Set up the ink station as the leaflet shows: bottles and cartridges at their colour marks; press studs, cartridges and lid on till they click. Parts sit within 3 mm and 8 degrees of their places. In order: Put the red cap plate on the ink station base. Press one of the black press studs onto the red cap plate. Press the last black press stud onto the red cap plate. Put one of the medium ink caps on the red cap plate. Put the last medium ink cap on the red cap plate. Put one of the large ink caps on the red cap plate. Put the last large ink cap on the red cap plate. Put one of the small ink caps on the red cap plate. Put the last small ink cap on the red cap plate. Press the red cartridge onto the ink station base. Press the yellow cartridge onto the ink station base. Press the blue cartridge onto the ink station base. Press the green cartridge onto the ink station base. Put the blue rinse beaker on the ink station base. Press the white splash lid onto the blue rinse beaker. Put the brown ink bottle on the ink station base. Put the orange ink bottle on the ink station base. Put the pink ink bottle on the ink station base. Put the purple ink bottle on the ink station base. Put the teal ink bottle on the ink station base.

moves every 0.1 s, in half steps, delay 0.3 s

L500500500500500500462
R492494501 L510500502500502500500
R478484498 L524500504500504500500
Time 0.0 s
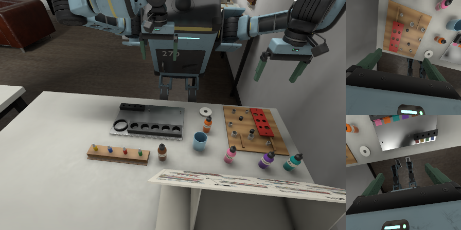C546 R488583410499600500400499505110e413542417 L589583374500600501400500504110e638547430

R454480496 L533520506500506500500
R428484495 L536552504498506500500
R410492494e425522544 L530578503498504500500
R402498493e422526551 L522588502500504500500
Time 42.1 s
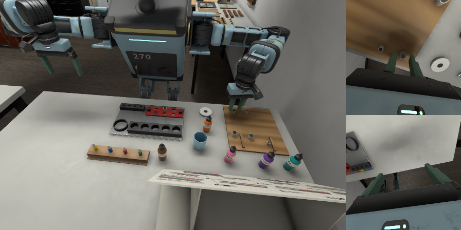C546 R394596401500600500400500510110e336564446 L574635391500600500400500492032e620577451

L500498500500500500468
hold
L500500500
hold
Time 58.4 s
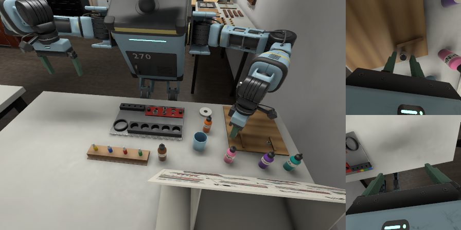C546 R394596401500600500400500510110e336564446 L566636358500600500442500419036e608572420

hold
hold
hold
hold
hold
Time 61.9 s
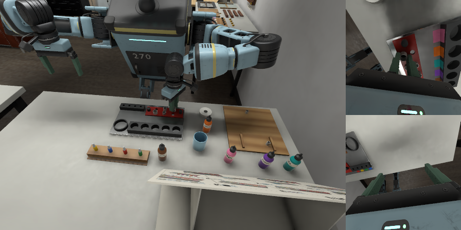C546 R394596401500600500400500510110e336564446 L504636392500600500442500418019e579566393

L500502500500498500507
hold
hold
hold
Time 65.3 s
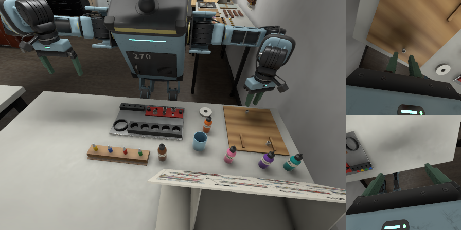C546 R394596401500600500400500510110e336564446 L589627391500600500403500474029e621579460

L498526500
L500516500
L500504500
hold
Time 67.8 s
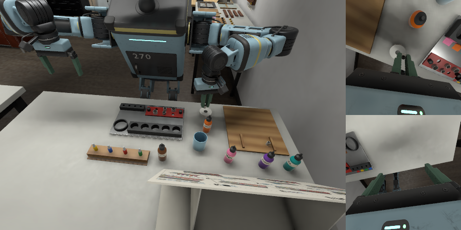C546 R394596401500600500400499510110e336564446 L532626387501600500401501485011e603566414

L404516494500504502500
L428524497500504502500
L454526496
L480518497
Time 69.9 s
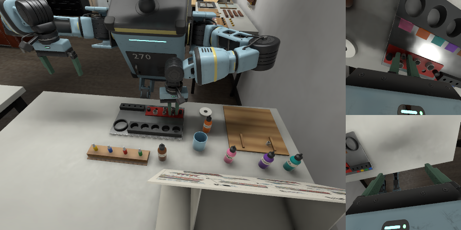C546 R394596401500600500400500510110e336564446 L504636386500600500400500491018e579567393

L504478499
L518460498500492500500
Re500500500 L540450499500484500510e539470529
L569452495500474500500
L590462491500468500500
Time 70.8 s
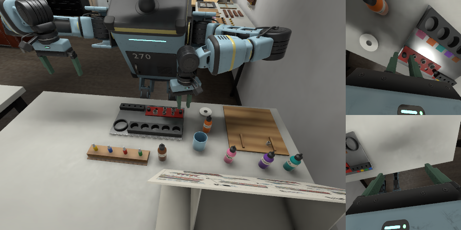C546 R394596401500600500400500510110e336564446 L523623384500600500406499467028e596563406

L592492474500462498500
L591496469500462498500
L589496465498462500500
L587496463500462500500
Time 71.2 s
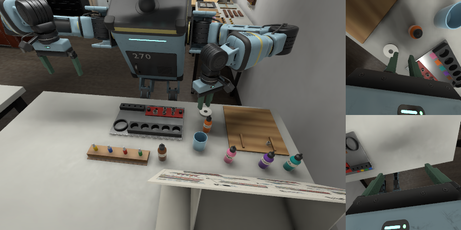C546 R394596401500600500400500510110e336564446 L540621380500600500417500445028e608566420

L586498461500462500500
L584500456500462498500
L583500452498462498500e504500513
L581502450498462500500e501496504
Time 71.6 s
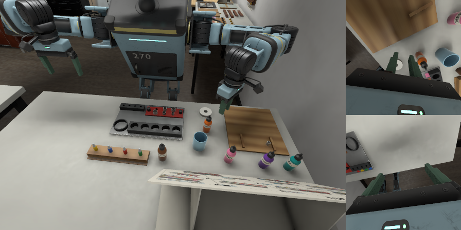C546 R394596401500600500400500510110e336564446 L562620372500600500438500421028e613569428

L580502446500464500500
L578506444500464500500
L574510439500464498500
L568512440498464498500
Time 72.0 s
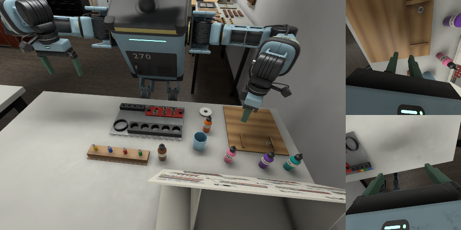C546 R394596401500600500400500510110e336564446 L577620363500600500460500408028e613569429

L551518452498472500500
L533520466498482500500
L514514482
L505506495
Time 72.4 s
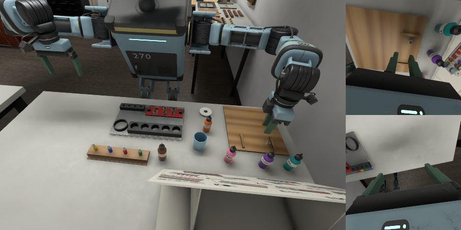C546 R394596401500600500400500510110e336564446 L594623349500600500487500401028e610569424

hold
hold
L500514500
L500528500
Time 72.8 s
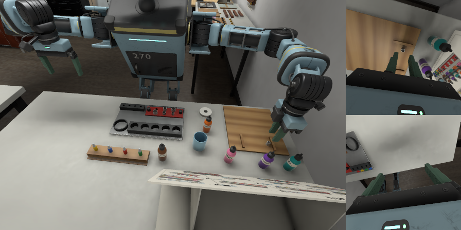C546 R394596401500600500400500510110e336564446 L596625347500600500490500400028e610570422

L500538502
L500540502
L500536502
L500526500
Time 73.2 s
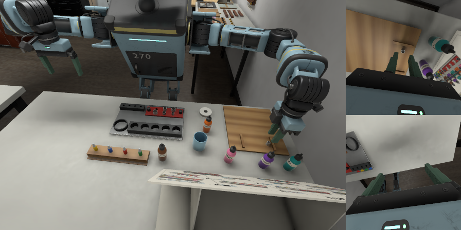C546 R394596401500600500400500510110e336564446 L596629347500600500490500400028e610571422

L500514500
hold
hold
L500500500500500500472
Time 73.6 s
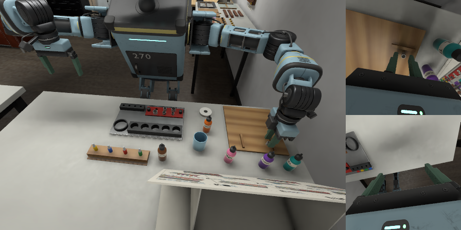C546 R394596401500600500400500510110e336564446 L596636347500600500490500400028e610573422

hold
hold
hold
hold
hold
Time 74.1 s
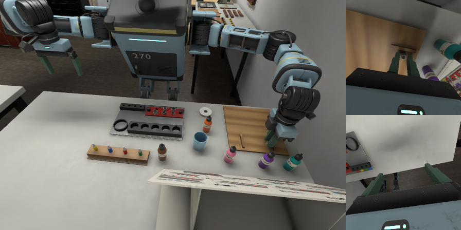C546 R394596401500600500400500510110e336564446 L596636347500600500490500400012e610573422

L491484505500502500500e503486504
L480468516500508500500
L457464537500518500500
L435470554500526500500
L419480562502532500500
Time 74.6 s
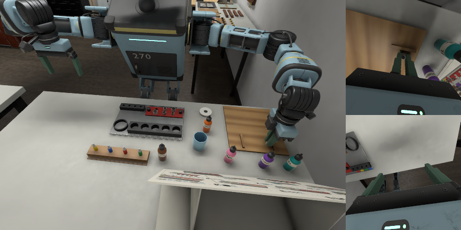C546 R394596401500600500400500510110e336564446 L594633349500600500488500401011e610571423

L413486563502534500500
L409490561502536500500
L405494560502536500500
L404496556502536500500
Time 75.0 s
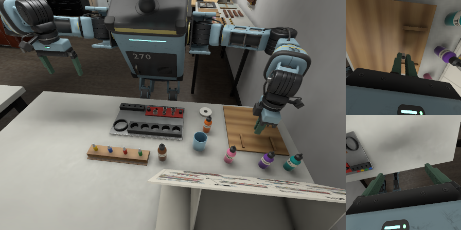C546 R394596401500600500400500510110e336564446 L578628361501600499466500406011e613571429

L402498554502536500500e487486478
L399498549502538502500e482484467
L399498547500536502500e473482458
L397502545500536500500
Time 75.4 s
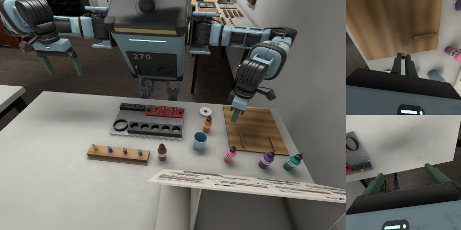C546 R394596401500600500400500510110e336564446 L561627372501600500445500416011e612570427

L398500539500536500500
L396500537502536500500
L395502535502536500500e435482427
L393500531502536502500e425480428
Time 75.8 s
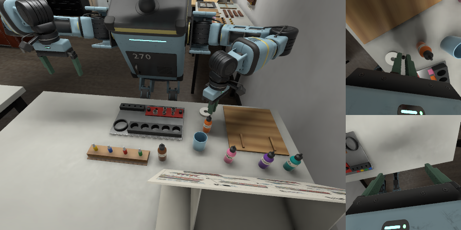C546 R394596401500600500400500510110e336564446 L536626383501600499422500437011e604566415

L392500526502536502500e413484428
L392502524500536502500e404486433
L392506520500536500500
L395508517500534500500
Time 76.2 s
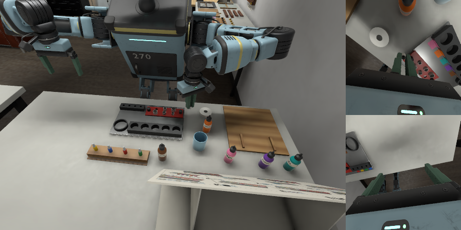C546 R394596401500600500400499510110e336564446 L513626389501600500408501460011e588562400

L399510513500530502500
L426522511500524502500
L453524504500516502500
L478516501
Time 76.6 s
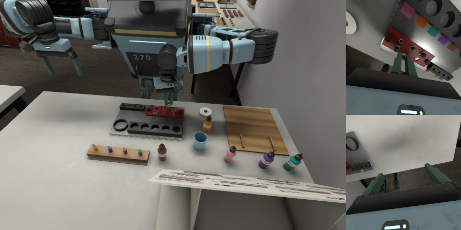C546 R394596401500600500400500510110e336565445 L491628393501600500401501484011e566562388

hold
L500500500500500500500
hold
L502502500
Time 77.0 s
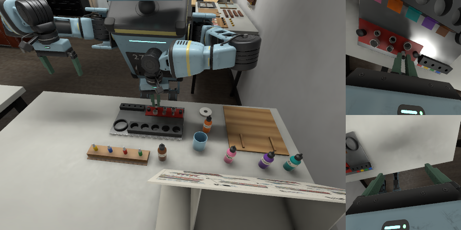C546 R394596401500600500400500510110e336565445 L484632393500600500400500491011e559564385

L502510500
L502520498
L502522498
L502520498
L500512500
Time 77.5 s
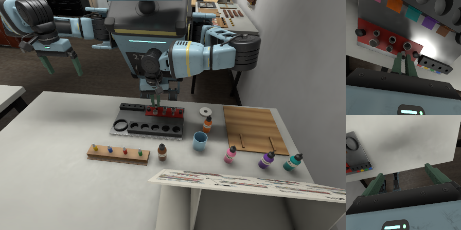C546 R394596401500600500400500510110e336565445 L485633393500600500400500491011e559565385

hold
hold
L500502500500500500510
L500502500500500500507
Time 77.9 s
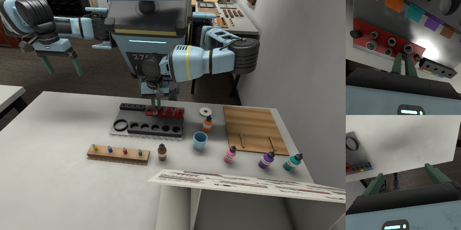C546 R394596401500600500400500510110e336565445 L485636393500600500400500491011e559567385

L500502500
hold
hold
hold
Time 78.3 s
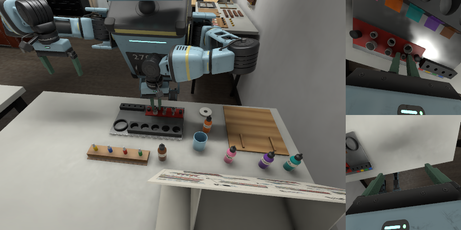C546 R394596401500600500400500510110e336565445 L485636393500600500400500491018e559567385

R511488489500500500460 L500490500
R523478477500500500460 L500476500
R544478457500500500460 L502456498
R562484441500500500460 L504438499
R573490431500500500460 L510420499500502500500e518452514
R576496427500500500470 L518410498
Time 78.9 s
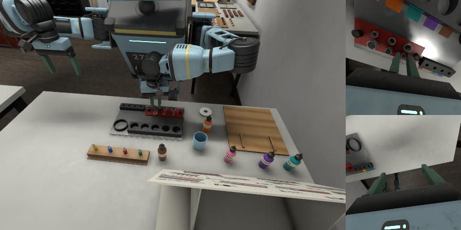C546 R397593397500600500400500510080e340562438 L485633393500600500400500491018e560564385

R576498425e568482426 L531408496500502500500
R576500425e571482433 L543412495500504500500
R576504425e575488437 L557420493500506498500
R578508425e578492442 L568430493500506498500
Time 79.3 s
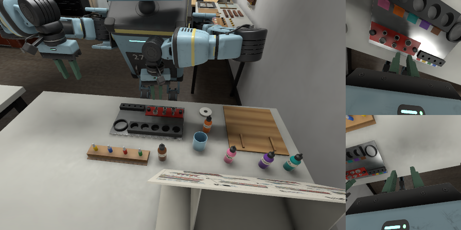C546 R412591382499600501400499510028e354558421 L488615393500600500400500492018e565555389

R576512425 L578444490502506500500
R576512425 L586454489502508500500
R574518427 L592468488500508498500
R574524427 L594476488500508498500e572514552
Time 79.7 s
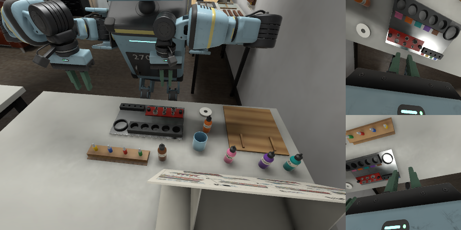C546 R431592364499600501400499510028e371556408 L503597391500600500400500497018e579550397

R572532429 L596486488500510498500e571516558
R570540430 L596494488500510500500
R565552434 L594502488500508500500
R558564439 L586508489500506498500
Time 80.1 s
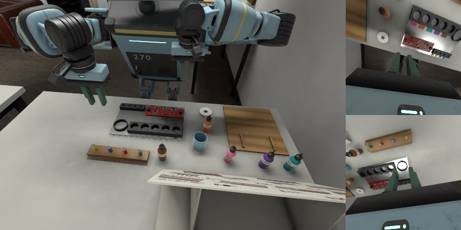C546 R445596350499600501400499510028e391558398 L520592389500600500400500502018e595554408

R547576452 L564518492500506498500
R533582466 L539522495
R517572480 L516516498
R507554491498500498500
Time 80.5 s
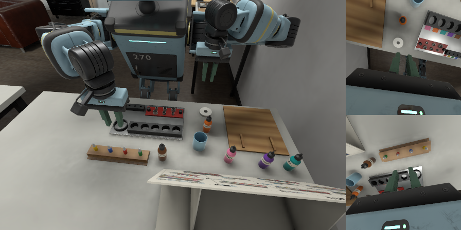C546 R458608337499600501400499510028e411565394 L539593387500600500400500508018e606561419

R501528496
hold
hold
R500500500
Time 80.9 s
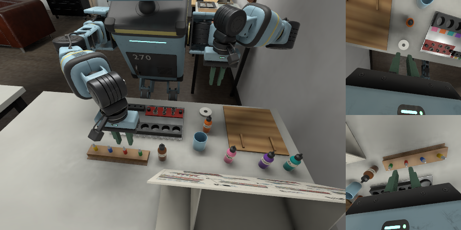C546 R462622334500600501400500510028e414571394 L543596386500600500400500509018e607562421

R498502500
R490514501
R482526500
R486536500
R496538501
